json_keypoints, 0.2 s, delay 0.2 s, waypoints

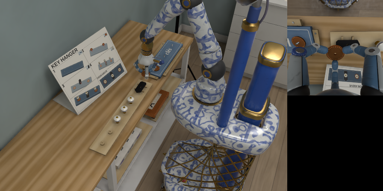R 428 -36 84, 1 0 -100, 48 88 1, 41, tips 0 -28 132, 25 14 132, -25 14 132. Base. Camera -153 1157 1265, 31 -63 -71, -89 -45 1
{"arm": {"points": [426.6, -36.6, 204.1, 413.6, -62.9, 83.8, 443.1, -9.4, 84.4], "thumb": [0.0, -28.3, 132.4], "index": [24.8, 14.5, 132.4], "middle": [-25.1, 14.0, 132.5]}, "base": [0.0, 0.0, 0.000]}

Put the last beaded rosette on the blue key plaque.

{"arm": {"points": [429.1, -219.6, 204.5, 417.8, -239.7, 84.6, 439.7, -199.4, 84.5], "thumb": [0.0, -21.0, 128.9], "index": [15.3, 8.8, 126.9], "middle": [-14.6, 8.5, 126.9]}, "base": [-0.1, -0.1, 0.000]}
